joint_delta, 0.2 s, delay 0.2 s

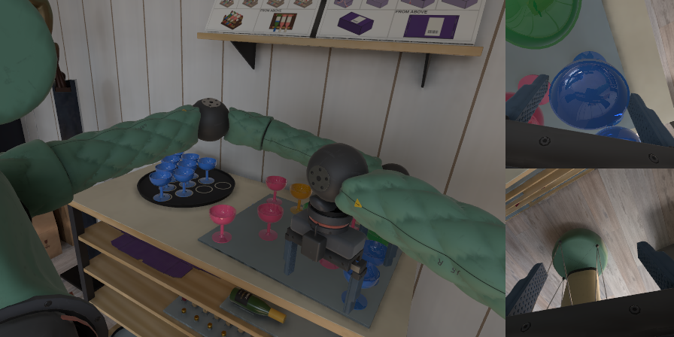R joints 96 59 -79 141 -76 98 -97, 483 -206 234, 0 0 -100, 0 -100 0, 110. L joints 100 6 -107 74 104 -78 39, 857 -169 105, 0 0 -100, -45 -89 0, 96. Torso joints 644. Base. Camera 81 -407 611, 68 63 -37, 69 -72 6

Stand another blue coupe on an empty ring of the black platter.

L499500499501497501501494 B500500500
